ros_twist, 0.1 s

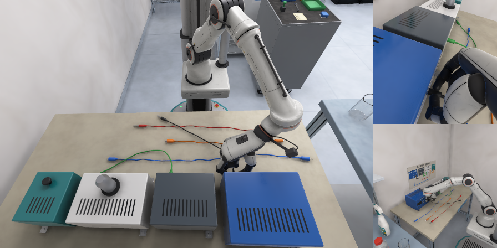R 725 127 896, 37 -1 -93, -1 -100 0, 0, tips 23 51 155, 26 81 157, 9 64 89, -15 61 79, -31 59 72. Base. Camera 955 -2 1564, -58 -7 -81, -3 100 -6

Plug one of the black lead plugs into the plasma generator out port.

twist: {linear: {x: 0.000, y: 0.000, z: 0.000}, angular: {x: 0.00, y: 0.00, z: 0.00}}
gripper: {position: 0.002}
thumb: {thumb_x: -0.003, thumb_y: -0.012, thumb_z: -0.003}
index: {index_x: 0.000, index_y: 0.000, index_z: 0.000}
middle: {middle_x: 0.000, middle_y: 0.000, middle_z: 0.000}
ring: {ring_x: 0.000, ring_y: 0.000, ring_z: 0.000}
little: {little_x: 0.006, little_y: 0.000, little_z: -0.011}
cmd_vel: {linear: {x: -0.004, y: 0.000}, angular: {z: 0.00}}
